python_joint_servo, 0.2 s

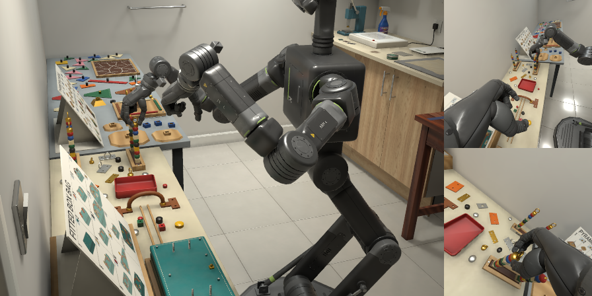R joints 46 21 -11 88 28 -92 1, 589 -258 183, 0 0 -100, 98 18 0, 14, tips 14 33 124, 24 60 125, 6 62 125, -10 40 59, -21 40 54. L joints 74 52 -39 99 103 -91 15, 431 203 375, -27 -28 -92, -76 65 2, 29, tips 15 -16 124, 15 -78 125, 6 -44 74, -10 -41 66, -22 -39 59. Torso joints 345. Base. Camera 525 1438 826, -14 -90 -41, -99 15 1
right.servo_j([0.799, 0.358, -0.185, 1.540, 0.490, -1.610, 0.021])
right.gripper.move(0.014)
right.move_thumb(0.014, 0.033, 0.124)
right.move_index(0.024, 0.060, 0.125)
right.move_middle(0.006, 0.062, 0.125)
right.move_ring(-0.010, 0.040, 0.059)
right.move_little(-0.021, 0.040, 0.054)
left.servo_j([1.299, 0.910, -0.673, 1.732, 1.798, -1.593, 0.254])
left.gripper.move(0.029)
left.move_thumb(0.015, -0.016, 0.124)
left.move_index(0.015, -0.078, 0.125)
left.move_middle(0.006, -0.044, 0.074)
left.move_ring(-0.010, -0.041, 0.066)
left.move_little(-0.022, -0.039, 0.059)
torso.move(0.345)
base.move(0.000, 0.000, 0.000)

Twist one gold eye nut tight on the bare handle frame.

right.servo_j([0.799, 0.281, -0.238, 1.581, 0.156, -1.708, 0.433])
right.gripper.move(0.001)
right.move_thumb(0.016, 0.042, 0.122)
right.move_index(0.023, 0.056, 0.124)
right.move_middle(0.006, 0.058, 0.123)
right.move_ring(-0.010, 0.041, 0.057)
right.move_little(-0.021, 0.041, 0.052)
left.gripper.move(0.030)
left.move_index(0.015, -0.077, 0.125)
left.move_middle(0.006, -0.043, 0.074)
left.move_ring(-0.010, -0.041, 0.065)
left.move_little(-0.021, -0.039, 0.059)
